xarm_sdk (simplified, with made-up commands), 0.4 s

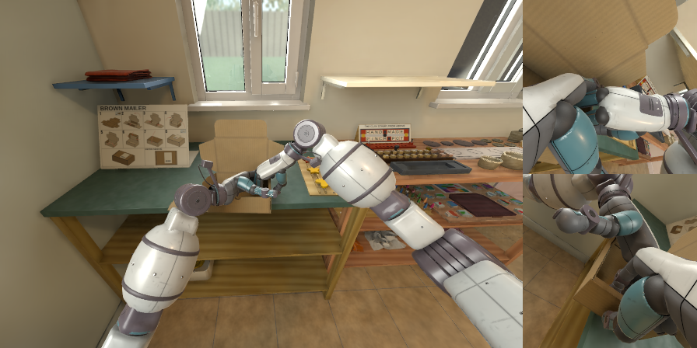R 771 -63 35, 6 -1 -100, 5 100 -1, 5, tips 20 48 150, 30 73 152, 6 73 152. L 741 -71 103, -9 -99 -7, -95 7 30, 119, tips 21 30 142, 39 -144 144, 25 -144 144. Base. Head -3 33. Camera 262 -4 445, 84 -5 -53, -5 -100 0
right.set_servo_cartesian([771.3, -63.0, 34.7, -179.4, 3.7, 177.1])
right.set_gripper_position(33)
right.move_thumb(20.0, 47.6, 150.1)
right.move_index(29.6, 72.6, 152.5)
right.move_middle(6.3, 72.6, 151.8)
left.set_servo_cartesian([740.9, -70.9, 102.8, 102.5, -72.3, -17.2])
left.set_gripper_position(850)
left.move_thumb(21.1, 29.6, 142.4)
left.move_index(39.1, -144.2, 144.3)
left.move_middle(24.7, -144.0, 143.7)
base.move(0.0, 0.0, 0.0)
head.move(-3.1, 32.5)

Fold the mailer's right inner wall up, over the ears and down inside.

right.set_servo_cartesian([772.9, -62.9, 24.9, -179.4, 3.1, 177.3])
right.set_gripper_position(61)
right.move_thumb(20.7, 44.9, 150.3)
right.move_index(29.7, 75.2, 152.6)
right.move_middle(6.3, 75.0, 151.5)
left.set_servo_cartesian([744.6, -72.5, 76.6, 94.9, -62.7, -10.0])
left.move_thumb(21.2, 29.9, 142.3)
left.move_index(32.5, -145.9, 142.8)
left.move_middle(-18.2, -146.0, 141.6)
base.move(0.0, -0.1, 0.0)
head.move(-3.0, 32.7)
